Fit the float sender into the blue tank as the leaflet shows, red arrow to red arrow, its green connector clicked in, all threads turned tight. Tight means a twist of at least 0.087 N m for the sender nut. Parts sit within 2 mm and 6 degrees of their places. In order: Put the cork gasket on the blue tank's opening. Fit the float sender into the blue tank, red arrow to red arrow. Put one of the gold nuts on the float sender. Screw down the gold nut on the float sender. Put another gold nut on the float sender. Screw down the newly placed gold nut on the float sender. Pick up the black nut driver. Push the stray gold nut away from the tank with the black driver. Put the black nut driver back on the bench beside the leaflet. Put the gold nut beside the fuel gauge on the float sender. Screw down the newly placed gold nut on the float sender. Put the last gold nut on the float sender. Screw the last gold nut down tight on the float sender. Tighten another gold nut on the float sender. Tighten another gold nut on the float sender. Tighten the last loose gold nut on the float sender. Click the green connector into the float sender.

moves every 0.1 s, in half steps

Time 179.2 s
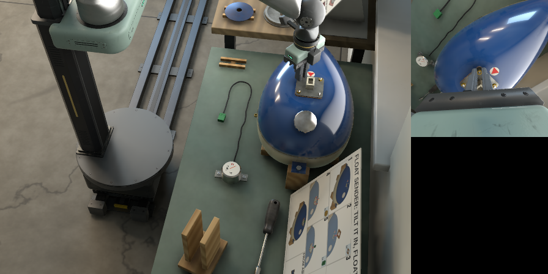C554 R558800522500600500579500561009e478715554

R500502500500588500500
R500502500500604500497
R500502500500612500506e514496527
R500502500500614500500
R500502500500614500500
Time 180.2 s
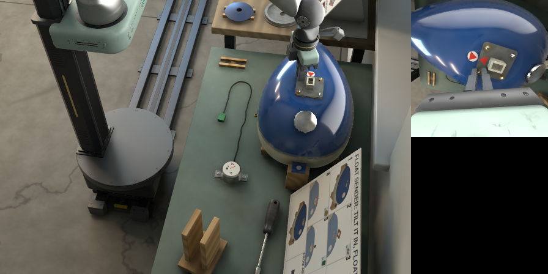C554 R558800523500600500508500400009e483714565

R502500499498614501500
R502500499500614500500
R502500499500614500500
R502500499500614500500
R502500499499614498500
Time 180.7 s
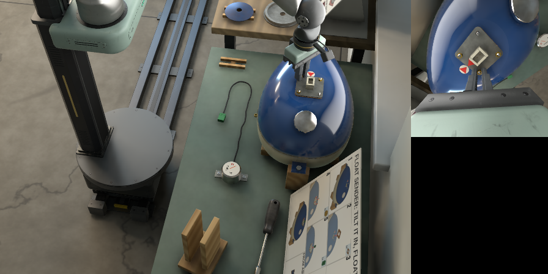C554 R558800523500600501415500448009e487716571

R500500497500616500500e513510526
R500500497500616500500
R500500497498614501500
R500500497498614501500
R499500498498616501500
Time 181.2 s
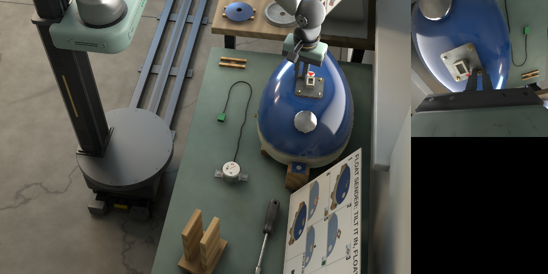C554 R558800523500600501415499553009e490719577

R499500498500614500500
R499500498500604500500
R499500498498588501500
R499500498498552501500
R499500498500518500500
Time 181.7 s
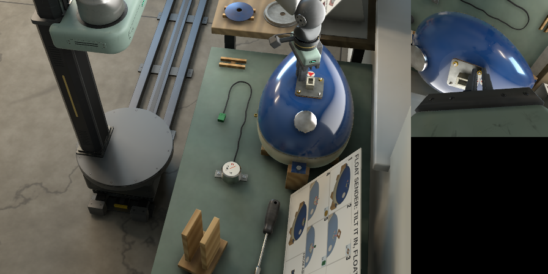C554 R558800523500600500474500597009e492721580

hold
hold
R499500498498502501510
R499500498498496501505
R500500500500458500500
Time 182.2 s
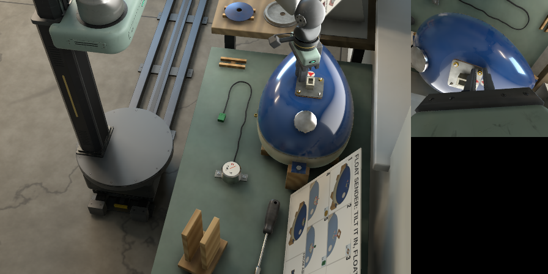C554 R558800522500600500470500595014e492721580

R501500502500414500500
R500500500500392500500
R500500500500386500500e492492486
R500500500500386500500
R501500502500386500500
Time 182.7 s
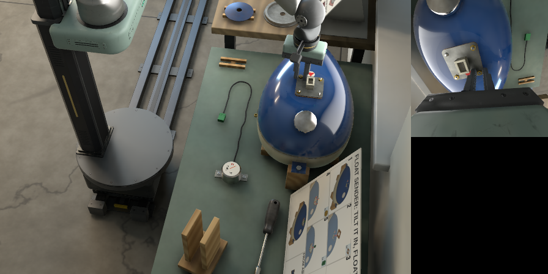C554 R558800523500600500403500522014e490718576

R500500500500386500500
R500500500500386500500
R500500500500384500500
R500500500500384500500
R500500500500386500500
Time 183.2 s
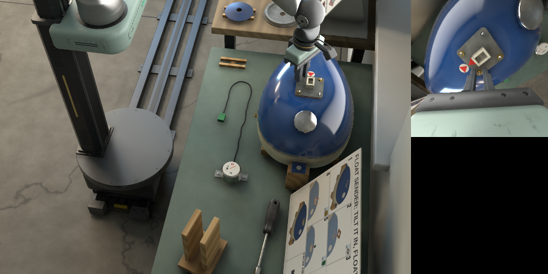C554 R558801522500600500437500423014e486716571

R500500500500386500500
R500500500500386500500
R500500500500386500500e493498485
R500500500500386500500
R500500500500386500500
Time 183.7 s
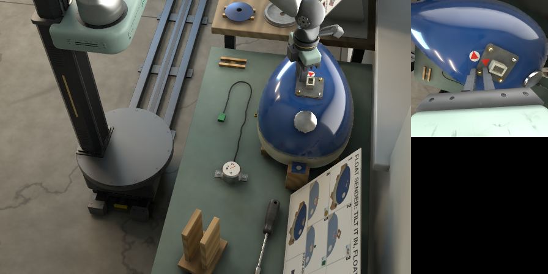C554 R558801523500600500541500409014e483714565

R499498498500386500500
R500500500500384500500
R501500502500384500500
R500500500500386500500
R500500500500386500500
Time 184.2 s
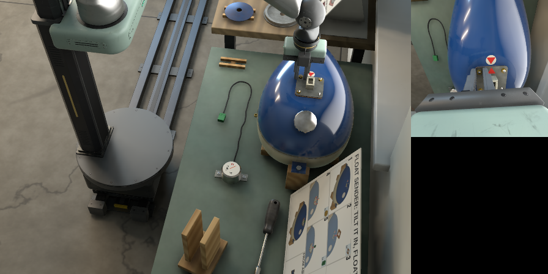C554 R558800522500600500600500496014e480715559

R500502500500388500500
R500502500500400500500
R500500500500414500500
R500500500500440500500
R500500500502466499494
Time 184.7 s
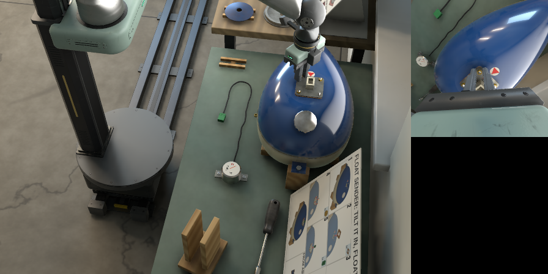C554 R558800522500600500574500568014e478716554

R498500501502492499500
R500500500500516500500
R500500500498554501500
R500500500500588500497
R500500500500606500506
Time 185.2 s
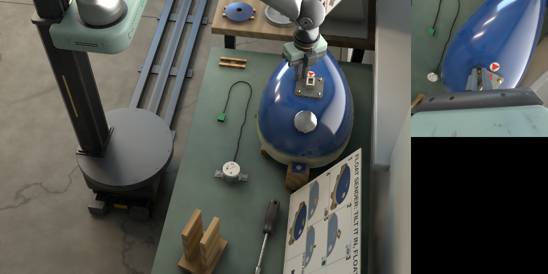C554 R558800522500600501596500527009e479715556

R500500500500612500500
R500500500500614500500
R500500500500614500500
R500500500500614500500e517498528
R500500500501616502500
